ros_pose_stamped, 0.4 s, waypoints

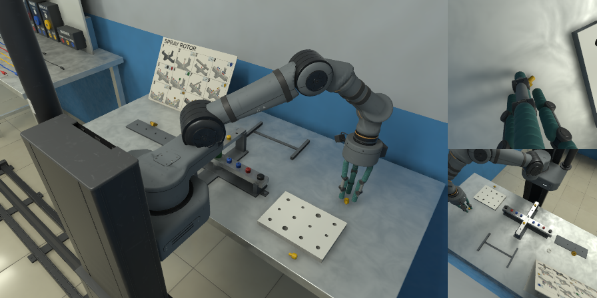R 541 -308 28, -10 -3 -99, -94 -32 11, 29. Base. Camera -276 -479 777, 61 51 -61, 64 -77 -1
pose: {position: {x: 0.5408, y: -0.3075, z: 0.0284}, orientation: {x: 0.811, y: -0.583, z: -0.033, w: 0.043}}
gripper: {position: 0.0287}
base: {forward: 0.0000, left: 0.0000, turn_left: 0.000}

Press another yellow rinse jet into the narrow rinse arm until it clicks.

pose: {position: {x: 0.5408, y: -0.3075, z: 0.0184}, orientation: {x: 0.814, y: -0.578, z: -0.033, w: 0.037}}
gripper: {position: 0.0087}
base: {forward: 0.0000, left: 0.0003, turn_left: 0.000}
